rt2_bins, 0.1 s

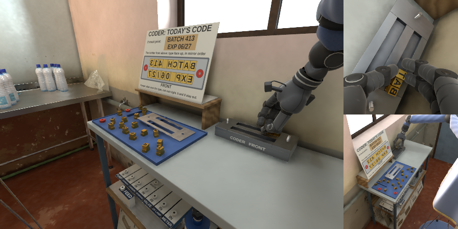R 891 -392 68, 14 45 -88, 79 49 37, 7, tips 0 -16 176, 15 11 176, -15 17 178. Base. Camera 312 -606 320, 58 73 -36, 78 -63 -2

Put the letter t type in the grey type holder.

0 129 128 127 128 134 126 255 128 128 128 128 128 128 128 128 128 128 128 128
